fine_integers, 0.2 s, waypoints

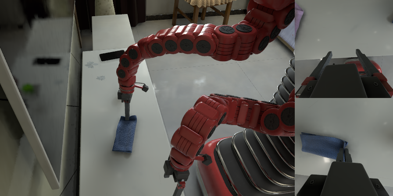R 620 -240 23, 6 24 -97, -25 -94 -25, 5. L 521 188 118, 14 1 -99, 3 -100 0, 80. Camera 677 596 914, -13 -72 -68, -99 17 1
61974,-24007,2317,-28712,3721,-449,478,52137,18780,11766,-31287,-416,-2173,8000

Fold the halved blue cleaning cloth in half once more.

62120,-23614,4305,-28698,3621,-420,0,52128,18762,11802,-31285,-409,-2182,8000
